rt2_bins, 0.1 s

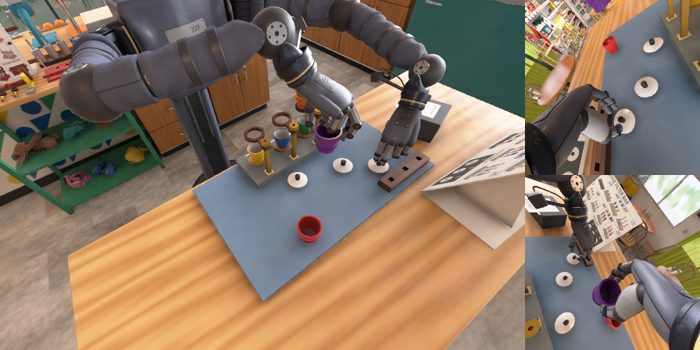R 613 56 235, 1 0 -100, 84 54 1, 52, tips 15 14 124, 24 81 125, 6 81 125, -10 43 56, -22 42 51. L 669 244 66, -1 0 -100, -34 94 0, 28, tips 15 -25 124, 24 -68 125, 6 -68 125, -10 -40 66, -21 -39 59. Base. Camera 860 -269 589, -54 32 -78, 61 78 -10

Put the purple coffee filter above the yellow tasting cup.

0 109 121 128 128 127 137 157 128 128 128 128 128 128 128 128 128 128 128 128 128 128 128 128 128 128 128 128 128 181 128 128 128 128 128 128 128 128 128 128 128 128 128 128 128 128 128 128
